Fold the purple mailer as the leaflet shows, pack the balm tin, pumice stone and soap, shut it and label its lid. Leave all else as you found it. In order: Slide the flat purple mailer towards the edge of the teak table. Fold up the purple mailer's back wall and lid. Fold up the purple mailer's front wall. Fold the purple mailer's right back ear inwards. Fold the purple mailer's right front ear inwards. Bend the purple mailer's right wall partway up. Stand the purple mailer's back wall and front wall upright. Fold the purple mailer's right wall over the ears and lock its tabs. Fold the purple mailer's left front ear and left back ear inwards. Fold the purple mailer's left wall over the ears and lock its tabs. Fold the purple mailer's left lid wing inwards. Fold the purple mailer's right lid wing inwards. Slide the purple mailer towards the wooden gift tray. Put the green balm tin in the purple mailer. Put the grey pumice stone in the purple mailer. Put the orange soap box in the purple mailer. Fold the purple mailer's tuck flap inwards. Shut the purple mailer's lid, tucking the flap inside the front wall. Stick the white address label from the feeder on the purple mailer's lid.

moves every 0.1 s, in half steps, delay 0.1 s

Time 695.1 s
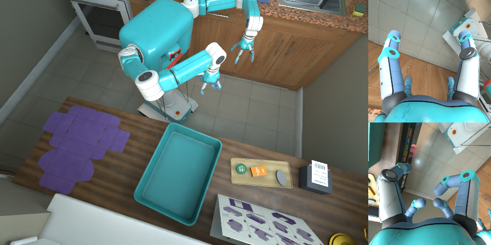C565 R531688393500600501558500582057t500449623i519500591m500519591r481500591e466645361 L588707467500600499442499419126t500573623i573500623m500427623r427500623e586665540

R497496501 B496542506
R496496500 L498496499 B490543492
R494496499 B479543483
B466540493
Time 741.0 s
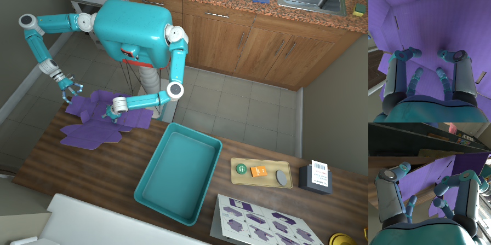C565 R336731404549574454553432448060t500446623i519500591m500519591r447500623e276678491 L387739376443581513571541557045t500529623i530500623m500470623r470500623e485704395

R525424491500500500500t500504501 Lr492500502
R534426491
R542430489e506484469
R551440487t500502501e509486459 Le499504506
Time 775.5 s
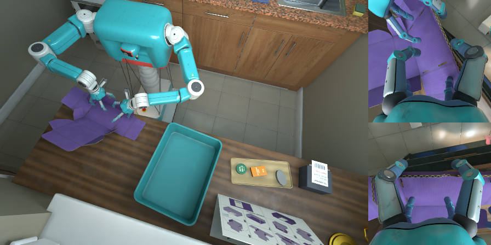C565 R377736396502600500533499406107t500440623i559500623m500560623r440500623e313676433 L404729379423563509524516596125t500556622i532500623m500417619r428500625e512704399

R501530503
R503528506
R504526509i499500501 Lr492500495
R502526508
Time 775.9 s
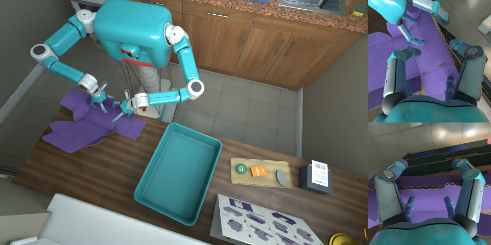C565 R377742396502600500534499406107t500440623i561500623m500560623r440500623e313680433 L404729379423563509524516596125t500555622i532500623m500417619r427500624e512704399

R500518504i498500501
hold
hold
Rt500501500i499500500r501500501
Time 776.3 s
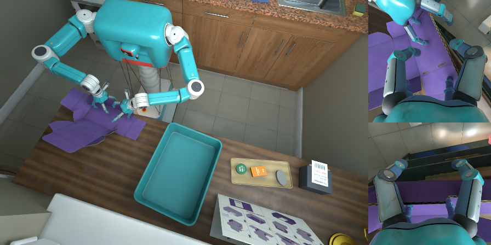C565 R377744397502600499534498406107t500440623i560500623m500560623r440500622e314681433 L404729379423563509524516596125t500555622i532500623m500417619r428500625e512704399

hold
R499510502i499500500
R499512502
R499514502r501500502
hold
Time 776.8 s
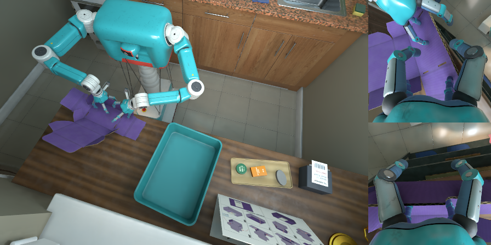C565 R377745397501600498534498406106t500441623i559500623m500560623r439500622e314681433 L404729379423563509524516596125t500555622i532500623m500417619r428500625e512704399

R497514501
R497516501
hold
Rr502500502
hold
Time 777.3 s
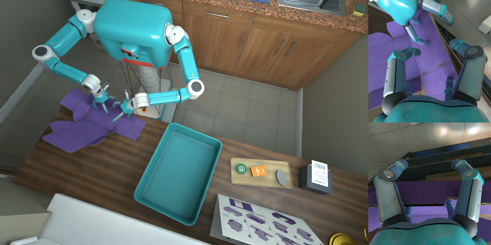C565 R377745397500600498534498406106t500441623i559500623m500560623r439500623e314681432 L404729379423563509524516596125t500555622i532500623m500417619r428500625e512705399

Rt500499500i501500500
Lt500507502m500493495
Rr503500501 Lt500511501
Lt500519496m500492494
Lt500523491m500491493
Lt500521490m500491492r492500496
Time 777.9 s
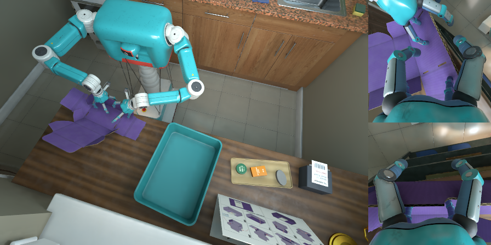C565 R377745397500600498534498406107t500440623i560500623m500560623r440500623e314681432 L404729379423563509524516596126t500566622i532500623m500411615r428500625e512705399

Lt500515492m500493493
Rt500501500 Lt500513493
Lt500512492m500495495
Ri500500499
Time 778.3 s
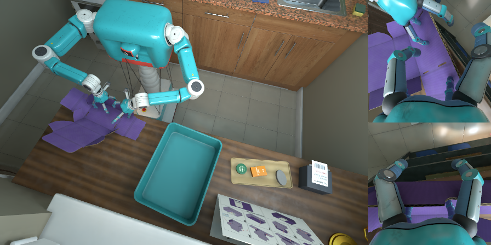C565 R377745397500600497534498406107t500440623i560500623m500560623r440500623e314681433 L404729379423563509524516596126t500589612i532500623m500405610r427500624e512704399

Rr504500502
hold
hold
R497518501506502497500 L501478498
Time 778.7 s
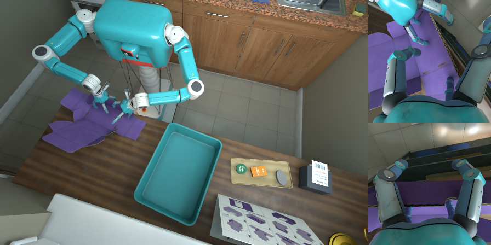C565 R377745397500600497534498406106t500441623i560500623m500560623r440500623e314681433 L404729379423563509524516596126t500598606i532500623m500402607r427500624e512704399

R497520501507502499500 L503452495503502499500
R497520501507500499500i500500501 L510448474506506501500
Rm500500501 L521464450511510504500
L528482433516512504500
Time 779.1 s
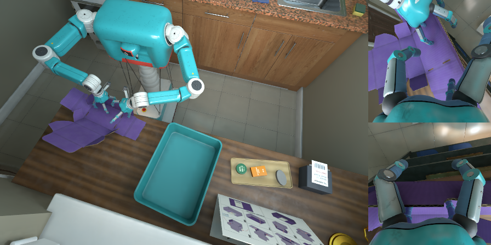C565 R377745397498600498534498406106t500441623i560500623m500560622r440500623e315681432 L405721376423563513527513595126t500598606i532500623m500402607r421500621e512701397

Rt500499500r504500501 L531494428518514505500
L529498427518514505500
L529500431516514504500
Rr505500501 L517500457510508503500
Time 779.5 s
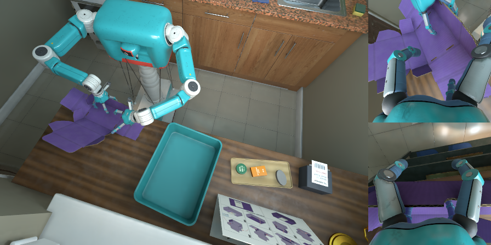C565 R377745397499600497533498406107t500440623i560500623m500560623r440500623e315681432 L412719361423557529537502593126t500598606i532500623m500402607r420500621e506701396

hold
Ri499500500m500500502 L501500498
L501500498
Rt500501500
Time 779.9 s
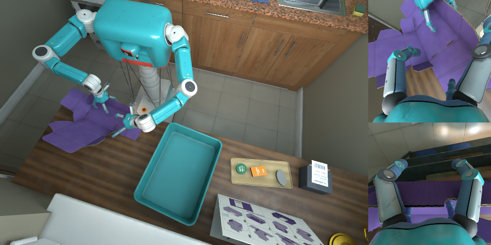C565 R377745397499600497534498406107t500440623i560500623m500560623r440500623e315681432 L414719358423555532539500592126t500598606i532500623m500402607r420500621e502700395

hold
L500502496
L498502495
hold
Rr506500501 L499500497
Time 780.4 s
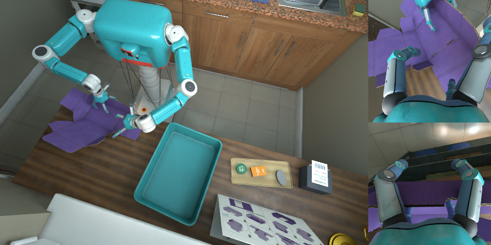C565 R377745397499600497533497406106t500441623i559500623m500560624r440500623e314681432 L414719358423555532539500592126t500598606i532500623m500402606r420500621e501700395

hold
Lm500499499
Rm500501500 Lr498500499
Lr498500498
Lr514500506
Rt500499500 Lr520500508
Rm500500501 Lr515500506
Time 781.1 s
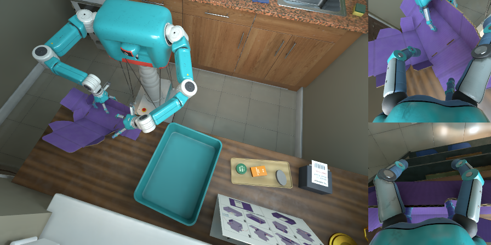C565 R377745397499600497533498406106t500441623i559500623m500560623r440500623e314681432 L414719357423555532539500592126t500598606i532500623m500401606r427500624e501700395

hold
hold
Rr507500502
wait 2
Ri501500500 L489514487
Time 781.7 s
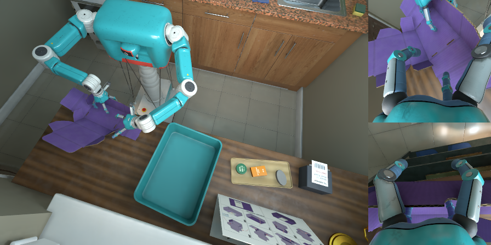C565 R377745397499600497534498406107t500440623i559500623m500560623r440500623e315681432 L414719357423555532539500592126t500598606i532500623m500401606r442500630e501700395

L479530475
L473536469
L475534470
L475534470
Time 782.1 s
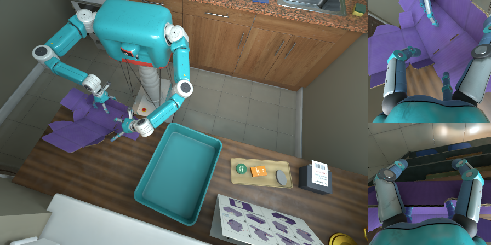C565 R377745397499600497534498406107t500440623i560500623m500560623r440500623e315681432 L410724353423555532539500592126t500598606i532500623m500401606r442500630e494700394

Ri499500500 L475534470
L470532476
L464526487r494500498
Rr507500501 L452522504r491500497
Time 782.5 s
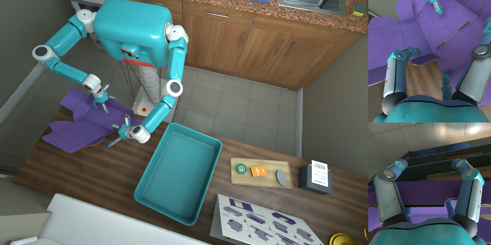C565 R377745397499600497533498406107t500440623i560500623m500560623r440500623e315681432 L405730348423555532539500592126t500598606i532500623m500401606r445500630e481698394

Rt500501500 L441520520
L436518533
Rm500498501 L434518541505502507500r497500499
L436518547
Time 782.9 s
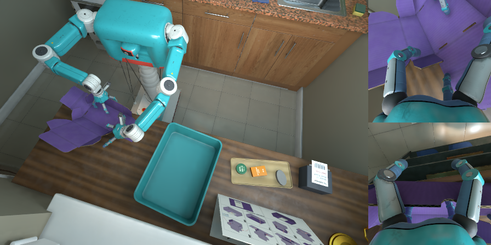C565 R377745397498600497532498405107t500440623i560500623m500561623r441500623e314681432 L398729348425559530538502592126t500598606i532500623m500401606r435500628e475695394

Rr506500501 L438514550512502511500
L447508555513504514500e508532507
L458498559515504515500
Rm500503501r505500501 L477484563516504516500r512500506
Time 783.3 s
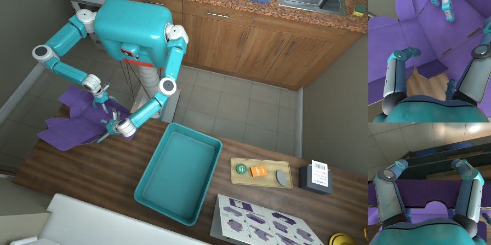C565 R377745397499600497532497405102t500441623i560500623m500556623r442500623e314681433 L390728355428562530541504591126t500598606i532500623m500401606r417500619e476696394

Rm500507501 L494474565516504516500r510500506
Rm500510500r504500501 L508474561508504514500r507500505
Rm500512500r503500501 L521490548501504507500r498500499
Rt500499500m500513500 L522502539496502503500
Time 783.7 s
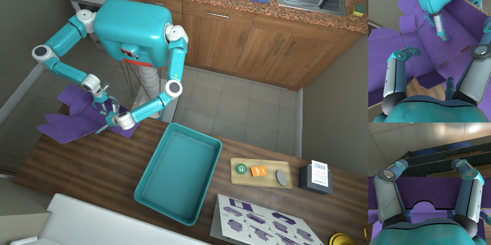C565 R377745397499600497533497406098t500441623i560500623m500552623r442500623e314681433 L390724365426557535544503590126t500598606i532500623m500400605r426500624e484700394

Rm500515499 L514508533493496501500
Rm500516499r502500501 L507506520
Rm500517498
Rm500514498r502500501
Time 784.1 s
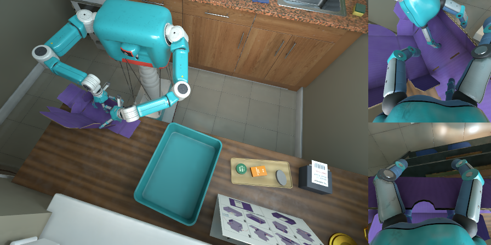C565 R377745397499600497533497406103t500440623i560500623m500556624r441500623e314681433 L394725372425558532543507590126t500598606i532500623m500400605r422500622e493704395

Rm500508498
Rt500501500m500503499
Rm500499500
Rm500497501
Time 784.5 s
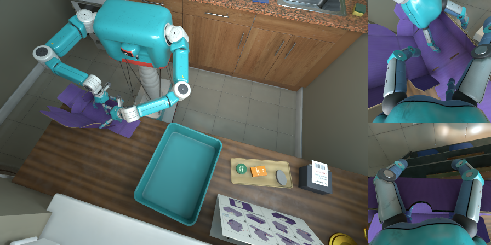C565 R377745397497600498533499406116t500440623i560500623m500569622r440500623e315681432 L394725372425558532543507590126t500598606i532500623m500400605r421500621e493704395

Rt500504501i494500501m500492503r508500502 L497498501
Rt500507501i489500501m500486504r512500502
hold
Rr511500501
Rm500486503r512500501
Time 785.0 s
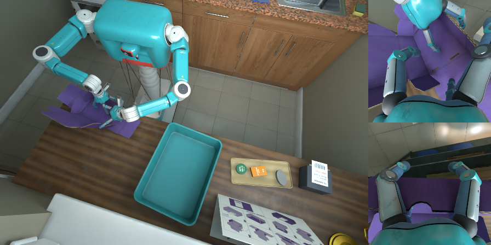C565 R377745397498600498533499406110t500446624i552500624m500568622r441500623e315681432 L393724372425558532543506590126t500598606i532500623m500400605r421500621e493704395

Rt500502500i498500500m500486503 Lr492500495
Rt500502500i498500500m500485502r512500501 Lr500500499
Rt500503500i498500500 Lr521500509
Rt500501500i499500500m500487502r508500502 Lr521500509
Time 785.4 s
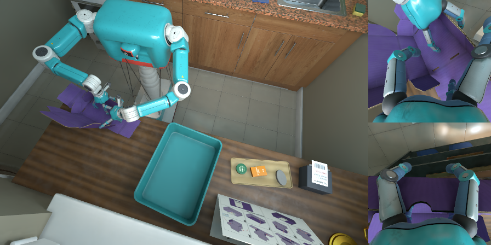C565 R377745396498600497533498406105t500448624i549500624m500566623r445500622e315681432 L393724372425558532543506590126t500598606i532500623m500400605r418500619e493704395

Ri501500499m500489501r506500501 Lr522500508
Ri502500499m500490501 Lr522500506
Rt500499499i503500499m500492501r505500501 Lr522500504
Ri503500500r504500502 Lr523500502
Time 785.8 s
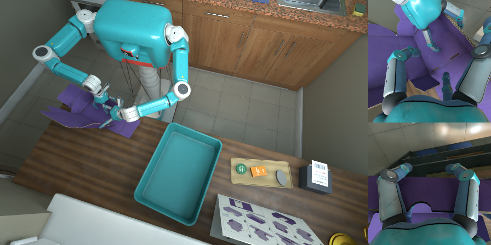C565 R377745396498600498533498406103t500449624i548500624m500564622r446500622e315681432 L393724372425558532543506590126t500598606i532500623m500400605r445500631e493704395

Rt500498499r503500501 Lr523500501
Ri502500500m500493501
Rt500499500 Lr511500499
Rm500494502 Lr503500500
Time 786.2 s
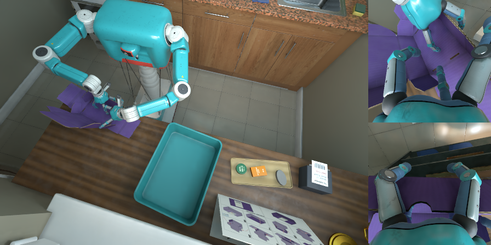C565 R377745396498600498533499406105t500447623i551500623m500564622r445500622e315681432 L393724372425558532543506590126t500598606i532500623m500400605r473500632e493704395

Ri501500500 Lr498500500
R502518505 L502498501
L504498502r497500500 B500500497
R504518505 L504500500500500500500r496500501 B501500493
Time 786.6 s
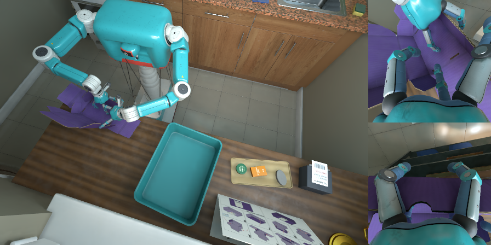C565 R377745396498600498533498406105t500446623i552500623m500564622r445500622e315681432 L394724372425558532543506590126t500598606i532500623m500400605r476500632e493704395

R506518506508498498500 L507500499500498500500 B501500489
R506518506508498498500r503500502 L509498500r496500500 B501500485
R508518507508498498500 L511498504500498500500r502500499 B501499482
R510518503508496498500 L515500501500496500500m500501501r505500499 B502499480
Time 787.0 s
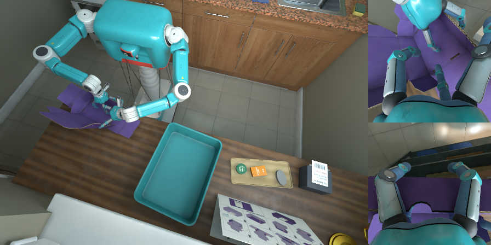C565 R377745397498600498532498405106t500446623i552500623m500565622r445500622e315681433 L393724372425558533544507590126t500598606i532500623m500400605r474500632e493704393

R515518501508494498500 L522500498498496499500r508500498 B502498479
R519518499506494497500r503500501 L527498497498494499500m500501501r508500498 B502497479
R519518499506494497500t500499500 L530498498500494500500r506500498 B502496478
R522518498508494498500 L532498499500494500500r505500498 B502495478
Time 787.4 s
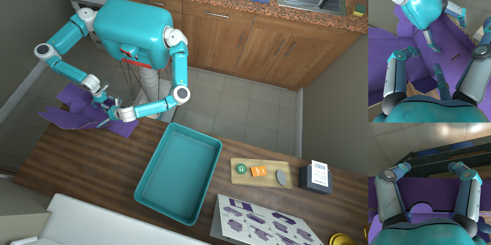C565 R375745397498600497531498405105t500446623i552500623m500565622r445500622e315682438 L390725373426558534546507589126t500598606i532500623m500400605r482500630e493705387

R523518496509494496500 L533498498500492500500r505500498 B502494478
R523518496508494498500 L534498496500492500500r505500497 B502493479
R522518498508494498500 L532498495500492500500r505500497e539494503 B502492480
R522518498508494498500 L531498497500494500500r504500497 B501491481
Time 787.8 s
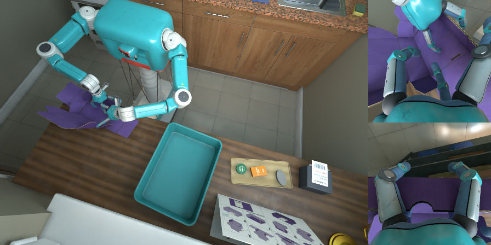C565 R375745398498600498531498405106t500446623i552500623m500565622r445500622e317682441 L390724373426558534546507588126t500598606i532500623m500400605r488500627e496705382

R522518498508494498500 L531498497500494500500r505500497 B501490483
R521518500506494497500 L529498498500494500500 B502490484
R518518501508494498500 L524500497500494500500r502500498 B502489487
R516518500508494498500 L520498497500494500500 B501488491
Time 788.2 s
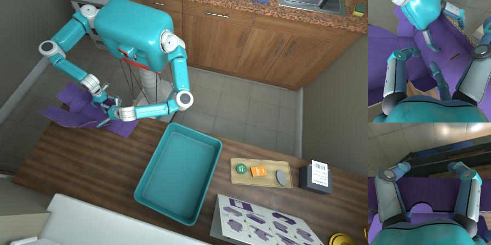C565 R375745398498600497530498405106t500446623i552500623m500565622r445500622e319682443 L391724373426558534546507589126t500598606i532500623m500401606r492500624e497704380

R516518500 L520498497 B501488493
R516518500509494496500 L514498499500498500500
R511518501 L510498499500498500500
R510518503508496498500 L508498498500498500500
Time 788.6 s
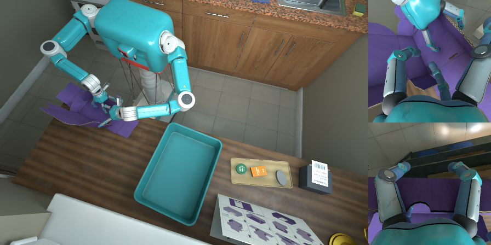C565 R376745397499600498532498405106t500446623i552500623m500564622r442500622e321683443 L393724373425558533544507589126t500598606i532500623m500401606r493500623e500704380

R508518502 L506500497500498500500
hold
hold
R500498500500500500500 B500500500
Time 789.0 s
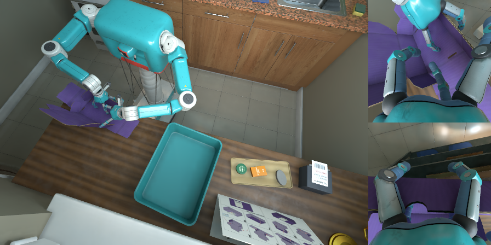C565 R377745397499600497532498405106t500445623i552500623m500564622r442500622e321683443 L394725373425558532543507590126t500598606i532500623m500401606r493500623e501704380

hold
hold
L502496501
R502500501 Lm500499499
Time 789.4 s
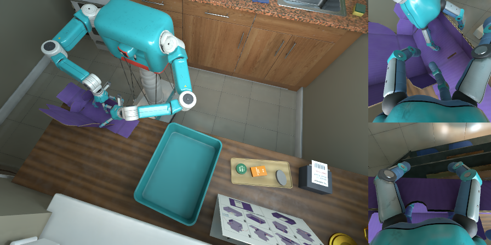C565 R377745397498600496532497405102t500445623i552500623m500561623r445500623e321682444 L393725373425558532544507590126t500598606i532500623m500401606r493500623e501704380

L501494487503502499500
L497488464511508497500
L493482446517514493500m500500499
L492480441517514493500
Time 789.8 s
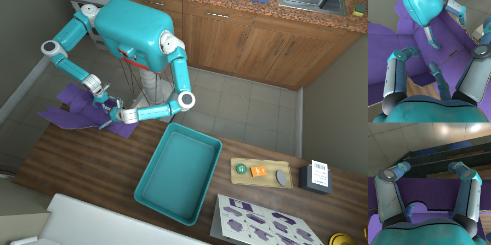C565 R377745397498600496532497405103t500445623i552500623m500561623r445500623e321682443 L393724369427558536546503589126t500598606i532500623m500401606r493500623e498704379

L492484441517514493500
L491492442516514495500m500497497
L489498449514514496500
L492506461508510498500
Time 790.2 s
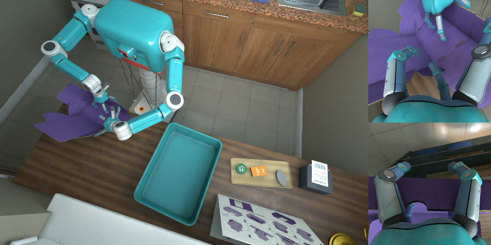C565 R377745397498600496532497405103t500445623i552500623m500561623r445500623e321682443 L391721355435554553557488582126t500598606i532500623m500403608r493500623e477698376

L493508471505506498500m500498498
L495510472504506497500
L494508478503506499500
hold
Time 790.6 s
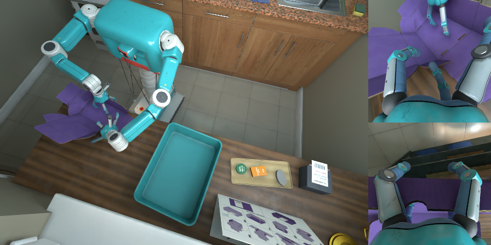C565 R377745397498600496532497405103t500445623i552500623m500561623r445500623e321682443 L390723349439552560561484577126t500598606i532500623m500401606r493500623e460692378

hold
L503498499
hold
hold
